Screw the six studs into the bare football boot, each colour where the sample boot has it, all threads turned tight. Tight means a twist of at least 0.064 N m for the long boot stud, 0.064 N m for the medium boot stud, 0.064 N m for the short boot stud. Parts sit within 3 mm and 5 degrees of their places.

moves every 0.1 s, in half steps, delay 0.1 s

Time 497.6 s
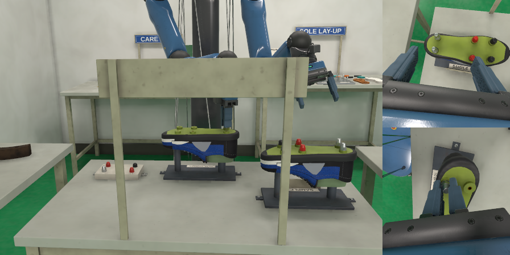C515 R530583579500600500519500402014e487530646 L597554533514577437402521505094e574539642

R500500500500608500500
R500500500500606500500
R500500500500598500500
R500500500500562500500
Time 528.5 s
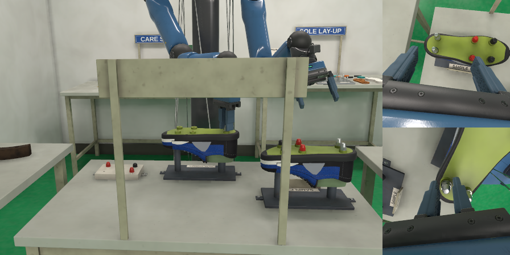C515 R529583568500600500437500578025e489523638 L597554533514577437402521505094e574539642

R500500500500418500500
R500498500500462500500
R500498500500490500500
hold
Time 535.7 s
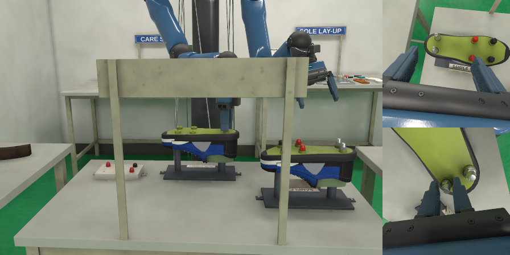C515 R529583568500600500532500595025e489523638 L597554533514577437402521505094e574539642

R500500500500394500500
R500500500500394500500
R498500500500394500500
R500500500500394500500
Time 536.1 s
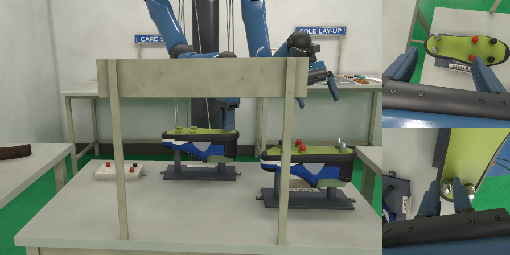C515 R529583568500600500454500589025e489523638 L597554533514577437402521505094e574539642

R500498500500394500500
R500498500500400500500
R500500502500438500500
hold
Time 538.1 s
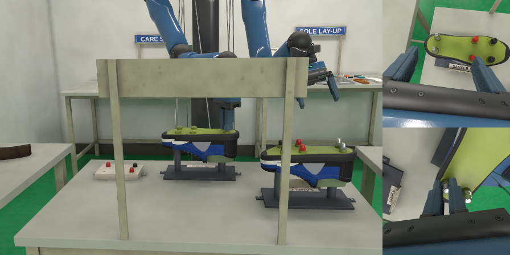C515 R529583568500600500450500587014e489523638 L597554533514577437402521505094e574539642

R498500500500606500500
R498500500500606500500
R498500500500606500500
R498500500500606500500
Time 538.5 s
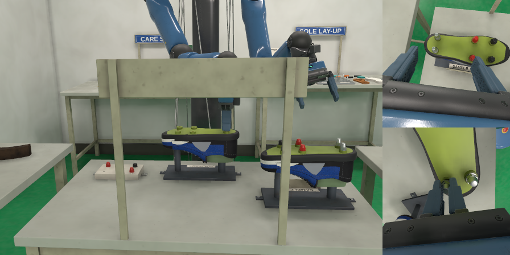C515 R529583568500600500528500596014e489523638 L597554533514577437402521505094e574539642

R498500500500606500500
R498500500500606500500
R498500500500606500500
R498500502500606500500
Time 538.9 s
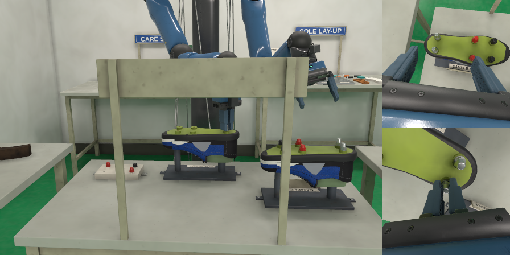C515 R529583568500600500589500546014e489523638 L597554533514577437402521505094e574539642

R498500502500606500500
R498500502500606500500
R500502502500606500500
R500502502500606500500
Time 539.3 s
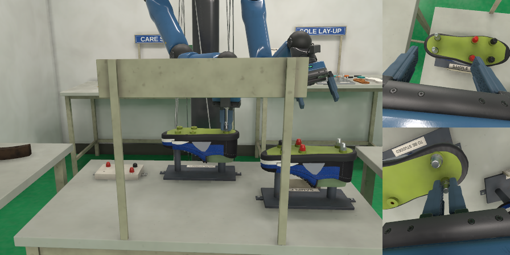C515 R529583568500600500595500468014e489523638 L597554533514577437402521505094e574539642

R500502502500606500500
R500502502500606500500
R500502502500606500500
R500502500500606500500
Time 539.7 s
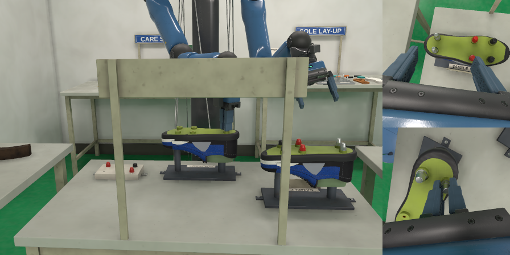C515 R529583568500600500542500409014e489523638 L597554533514577437402521505094e574539642

R500502500500606500500
R500502500500606500500
R500502500500606500500
R500502500500606500500
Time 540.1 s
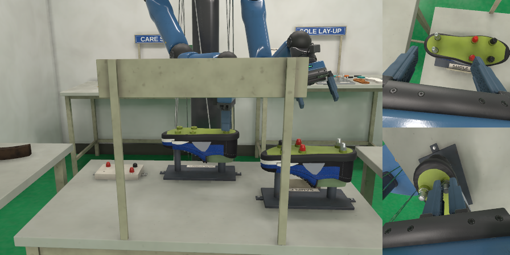C515 R529583568500600500464500407014e489523637 L597554533514577437402521505094e574539642

R500502500500582500500
R500502500500540500500
hold
hold
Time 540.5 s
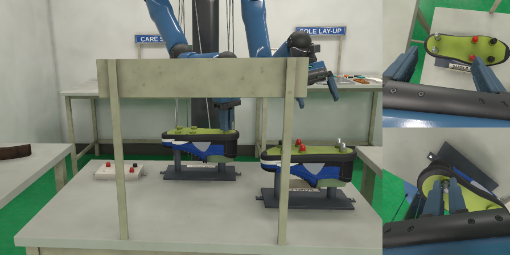C515 R529583568500600500425500434014e489523637 L597554533514577437402521505094e574539642

R500502500500498500511
hold
hold
hold
hold
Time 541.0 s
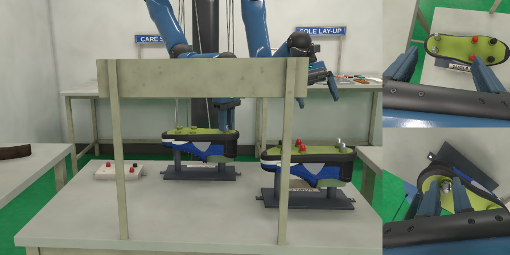C515 R529584568500600501425500434025e489523638 L597554533514577437402521505094e574539642

hold
R500498500498492500500
R500498500500454500500
R500498502500412500500
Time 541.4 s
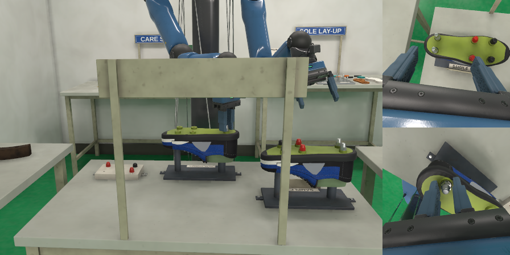C515 R529584568500600500430500428025e489523638 L597554533514577437402521505094e574539642

R500498500500394500500
R500500500500390500500
R500498500500390500500
R500498500500390500500
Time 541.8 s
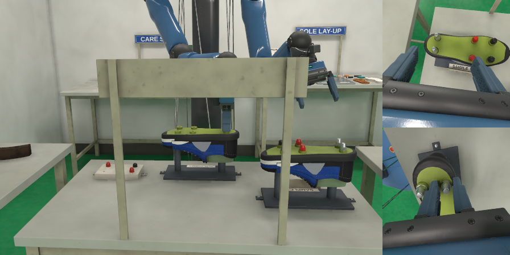C515 R529583568500600500502500400025e489523638 L597554533514577437402521505094e574539642

R500498500500390500500
R500498500500390500500
R500500502500388500500
R500500502500390500500
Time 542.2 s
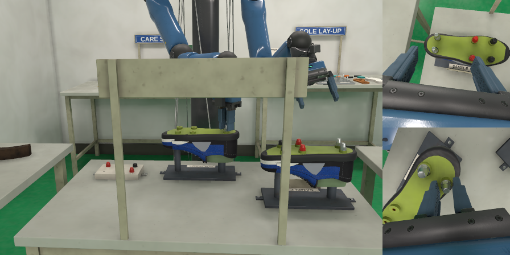C515 R529583568500600500576500435025e489523638 L597554533514577437402521505094e574539642

R500500500500390500500
R500498500500390502500
R500498500500390502500
R500500500502390500500
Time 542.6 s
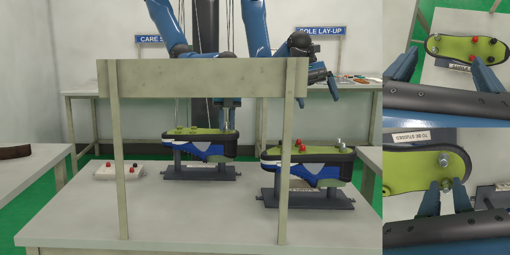C515 R529583568500600500599500513025e489523638 L597554533514577437402521505094e574539642

R498500500502390500500
R500500500500390500500
R500500502500390500500
R500500502500390500500
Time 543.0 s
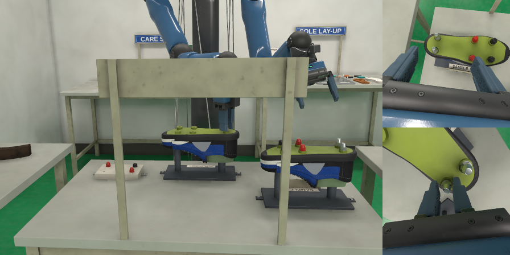C515 R529583568500600500557500582025e489523637 L597554533514577437402521505094e574539642

R500498500500390500500
R500498500500396500500
R500500500500436500500
R500500500500478500500
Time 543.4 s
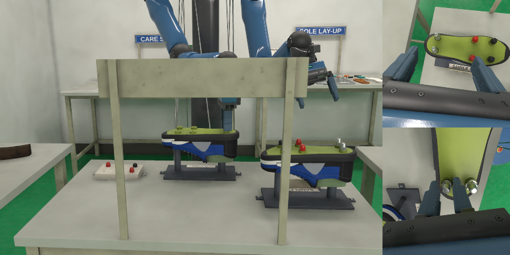C515 R529583568500600500483500599025e489523638 L597554533514577437402521505094e574539642

hold
hold
R498500500500500500484
hold
hold
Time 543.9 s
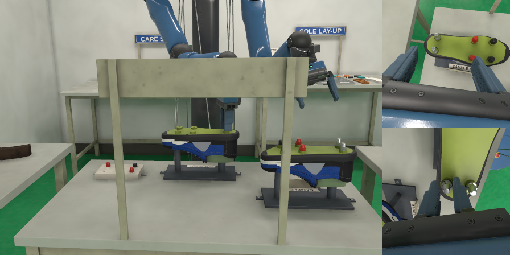C515 R529583568500600500479500598025e489523637 L597554533514577437402521505094e574539642

hold
hold
hold
R500498500500508500500
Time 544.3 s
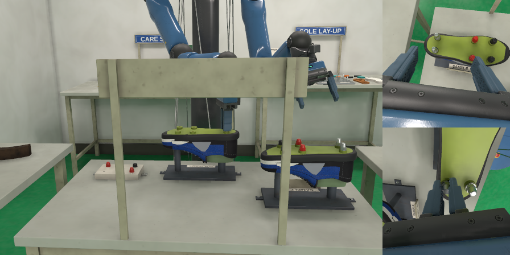C515 R529583568500600500479500598015e489523637 L597554533514577437402521505094e574539642

R500498502500546500494
R500498502500586500500
R500498500500604500500
R500498500498608500500
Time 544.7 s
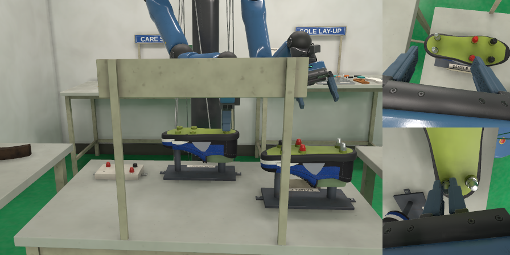C515 R529583568500600500513500599014e489523638 L597554533514577437402521505094e574539642

R500498500498608500500
R500498500500608500500
R500498500500608500500
R500498500500608500500
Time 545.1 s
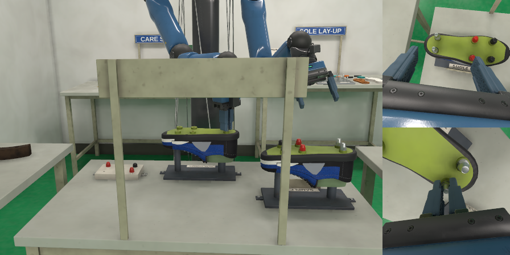C515 R529583568500600500581500558014e489523638 L597554533514577437402521505094e574539642

R500498500500610500500
R500498500498608500500
R498498500498608500500
R498498500500608500500
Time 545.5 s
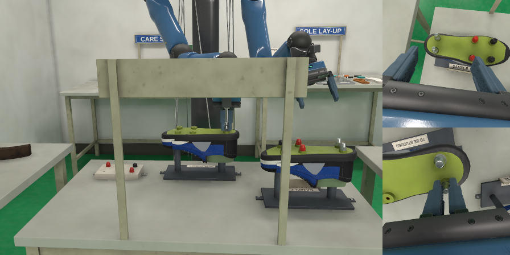C515 R529583568500600500598500480014e489523638 L597554533514577437402521505094e574539642

R498498500500608500500
R498498500500608500500
R498498500500608500500
R498498500500608500500
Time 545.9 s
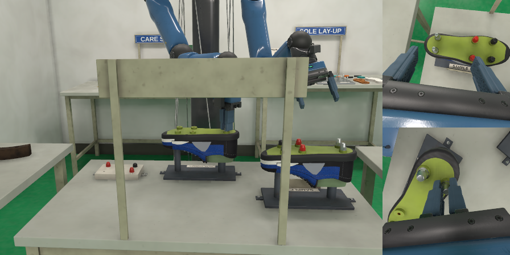C515 R529583568500600500552500415014e489523638 L597554533514577437402521505094e574539642

R498498500500608500500
R498498500500604500500
R496498501500586500500
R498498502500564502500
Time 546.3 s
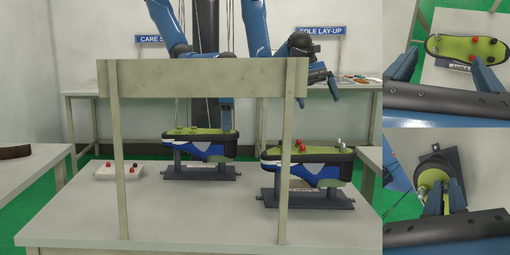C515 R529583568500600500475500403015e489523638 L597554533514577437402521505094e574539642

R500498500500536502500
R500498500
hold
hold
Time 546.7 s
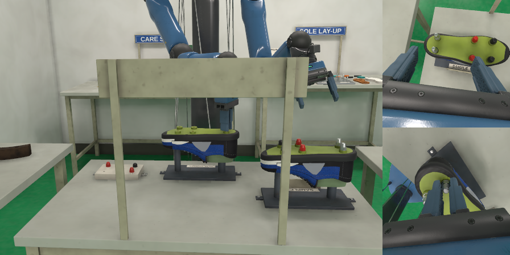C515 R529583568500600501448500415016e489523637 L597554533514577437402521505094e574539642

hold
R500498500498502500500
R500496500
hold
hold
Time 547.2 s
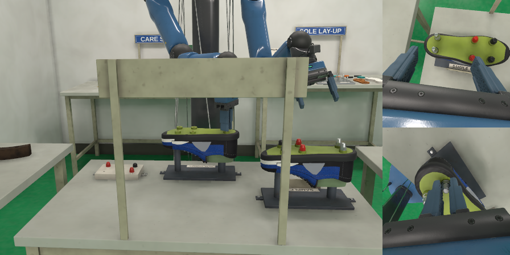C515 R529583568500600500447500415016e489523638 L597554533514577437402521505094e574539642

R500496500500500500514
hold
hold
hold
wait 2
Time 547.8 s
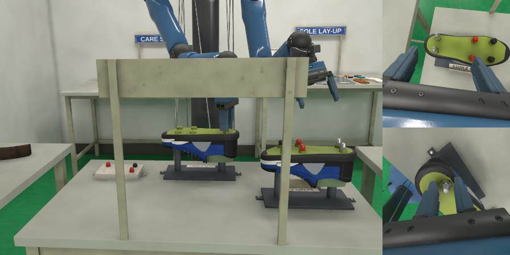C515 R529583568500600500447500415030e489523638 L597554533514577437402521505094e574539642

R498496502
R498486502
R492474501500494500500
R480462501500480500500
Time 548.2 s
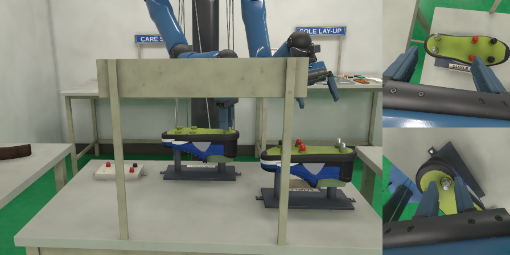C515 R529581568500600500448500415030e489523638 L597554533514577437402521505094e574539642

R452466502500464500500
R417482501500452500500
R391498503502446500500
R381500502502444500500
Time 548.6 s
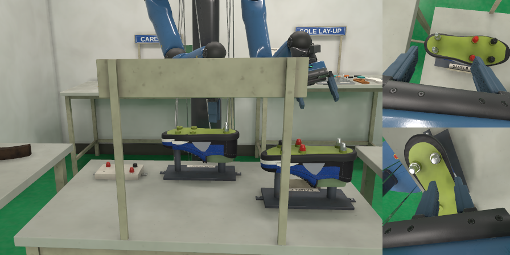C515 R515575568500600500475500403030e484527640 L597554533513577437402521505094e574539642

R379500502500446500500
R379500502500448502500
R379504502500448502500
R381508500500448500500
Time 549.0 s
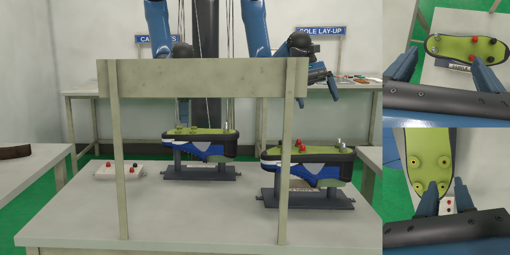C515 R488575569500600500515500401030e471533644 L597554533513577437402521505094e574539642

R385520501500448500500
R389540503500448502500
R399560501500446502500
R411578502500442502500
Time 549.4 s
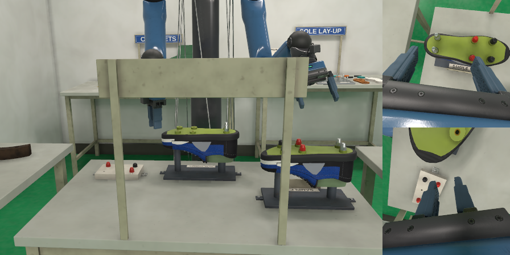C515 R463582569500600500553500415030e461536648 L597554533513577437402521505094e574539642

R423588500500440502500
R434590501500436500500
R447584499500434500500
R464572499498430500500
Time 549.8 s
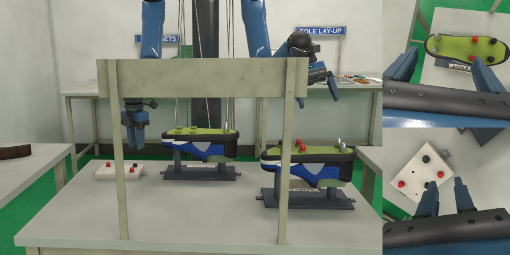C515 R447601569501600501585500448030e455537649 L597554533514577437402521505094e574539642

R478554499498436500500
R490534501498450502500
R498518500498466502500
hold
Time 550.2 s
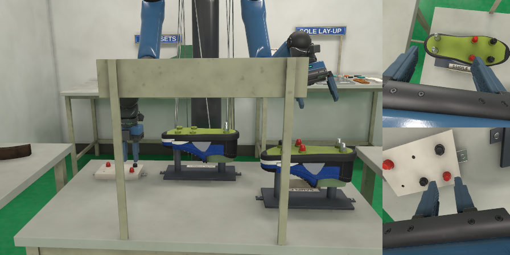C515 R443612569500600500599500488030e453535647 L597554533514577437402521505094e574539642

hold
R500498500500500500500
R500500500
hold
R500504500
R500510500
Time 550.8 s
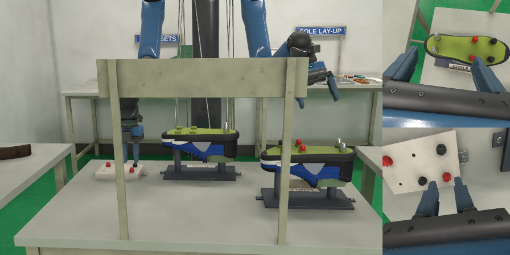C515 R443612569500600500600500492030e453535647 L597554533514577437402521505094e574539642

R500520502
R502532502
R502534502
R500526500
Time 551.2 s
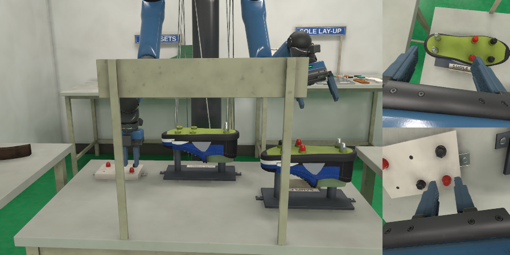C515 R443617569500600500600500492030e452535645 L597554533514577437402521505094e574539642

R500514500
R500504500
hold
hold
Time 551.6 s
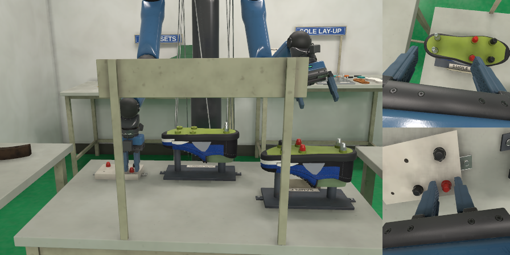C515 R443621569500600500600500492030e452534644 L597554533514577437402521505094e574539642

R500500500500500500479
hold
hold
hold
hold
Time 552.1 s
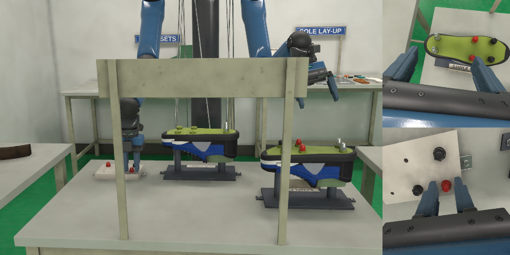C515 R443621569500600500600500492023e452533643 L597554533514577437402521505094e574539642

hold
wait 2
R500496500500500500494
R500488500
R500476502500490500500
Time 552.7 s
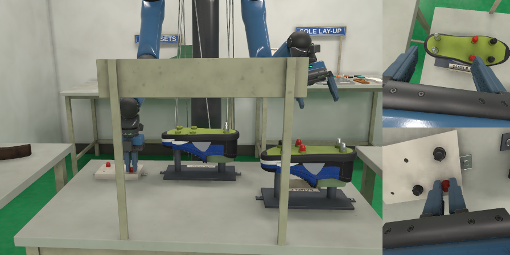C515 R443621569500600500600500492014e452533643 L597554533514577437402521505094e574539642

R502464502500472500500
R506448501500450500500
R515434504502428500500
R525422507502414500500
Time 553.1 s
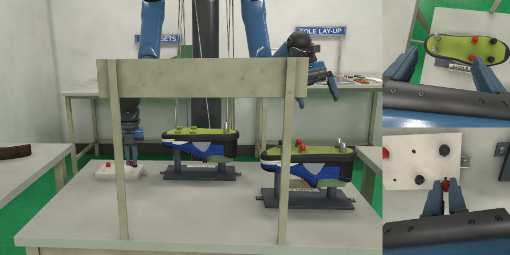C515 R444613569500600500599500513014e453536647 L597554533514577437402521505094e574539642

R532414510502410500500
R538410511500408500500
R546412512500404500500
R556420515502402500500
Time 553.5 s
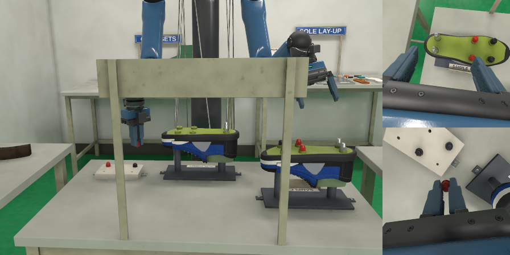C515 R450594571500600499570501572014e456538651 L597554533514577437402521505094e574539642

R569430517502400500500
R581446519502396500500
R590464522502394500500
R594480524502392500500
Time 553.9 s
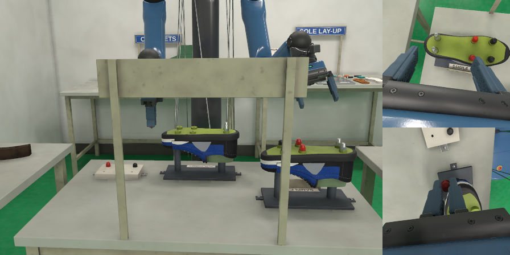C515 R465579575500600500500500600014e461539653 L597554533514577437402521505094e574539642

R596492525500390498500
R594498524500392498500
R586500521500394500500
R571500517500398500500
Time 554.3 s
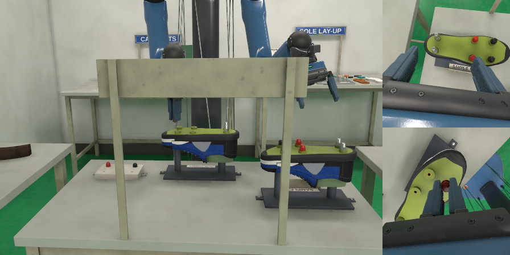C515 R486576580500600500426500568014e467539655 L597554533514577437402521505094e574539642

R556500515502402498500
R540500511502416498500
R525500507500436500500
R513500504500460500500
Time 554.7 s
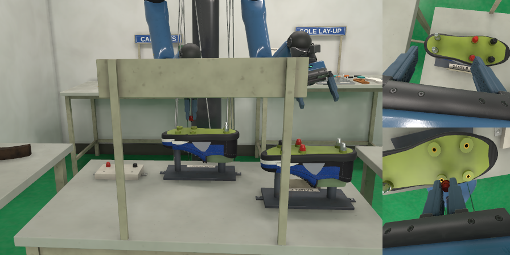C515 R499577583500600500400500502014e472539655 L597554533514577437402521505094e574539642

R504498501500484498500
R500498500500496498500
hold
hold
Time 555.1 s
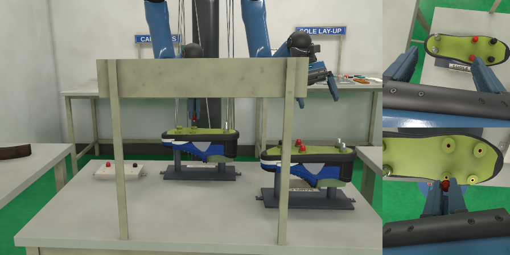C515 R501576584500600500401501483014e472539655 L597554533514577437402521505094e574539642

hold
R500514500
R500526500
R500524502
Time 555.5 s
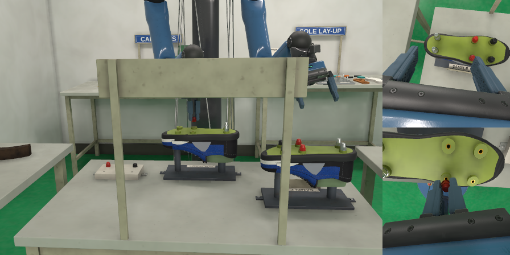C515 R500579584500600500401500483014e472539656 L597554533514577437402521505094e574539642

R500516500
R500512500
R500508500500508502500
R500504500500544502500
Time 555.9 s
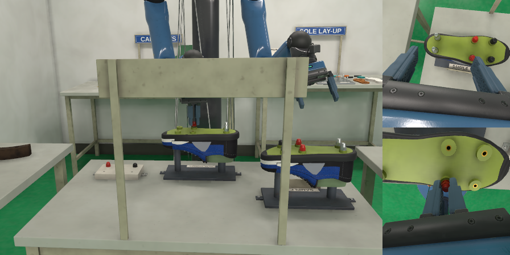C515 R501582584500600500401500484014e472539657 L597554533514577437402521505094e574539642

R500500500500582500500
R500500500498598500500
R500500500498602500500
R500500500500604500500
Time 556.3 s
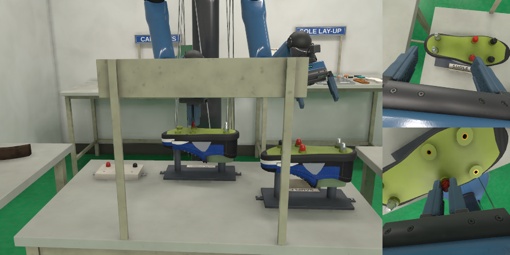C515 R501582584500600500410500543014e472539657 L597554533514577437402521505094e574539642

R500500500500604500500
R500500500500602500500
R500500500500602500500
R500500500500602500500
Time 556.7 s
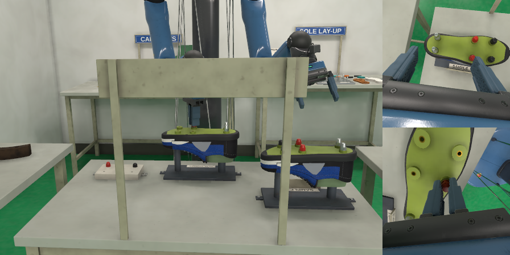C515 R501582584500600500467500594014e472539657 L597554533514577437402521505094e574539642

R500500500500602500500
R500500500500604500500
R500500500500604500500
R500500500500602500500
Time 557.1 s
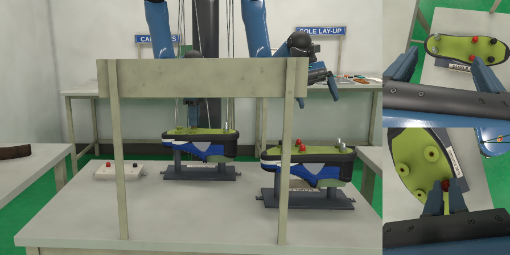C515 R501582583500600500543500590014e472539656 L597554533514577437402521505094e574539642

R500500500500602500500
R500500500500602500500
R500500502500604500500
R500500502500604500500
